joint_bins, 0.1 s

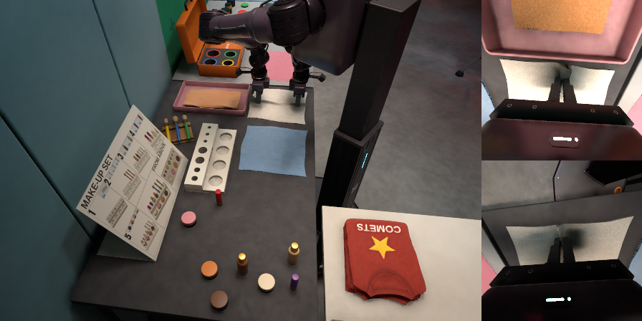R joints 64 29 -124 115 -54 -39 137, 218 -106 16, 0 0 -100, -54 84 0, 5. L joints 73 5 -119 83 -57 -14 22, 366 -12 16, 0 0 -100, 54 -84 0, 6. Torso joints 831. Base. Camera -415 932 963, 47 -48 -74, -74 -67 -3

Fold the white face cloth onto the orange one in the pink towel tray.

129 128 129 130 126 128 130 16 129 129 129 130 127 128 129 11 128 128 128 128
